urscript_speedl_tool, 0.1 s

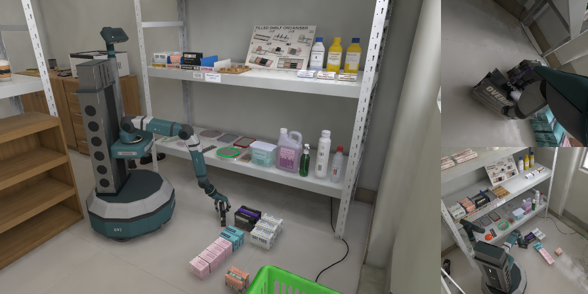R -5 1167 1625, 0 100 -9, 100 0 0, 42, tips 15 19 125, 21 76 126, 4 75 125. Base. Camera 1253, 0 40 92, 100 1 0

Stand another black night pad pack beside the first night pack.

speedl(in_tool([0.008, 0.009, -0.002, -0.01, -0.16, -0.18]), a=5)
rq_move(144)
set_thumb([0.000, 0.000, 0.000])
set_index([0.000, 0.000, 0.000])
set_middle([0.000, 0.000, 0.000])
set_base([0.000, 0.000, 0.00])
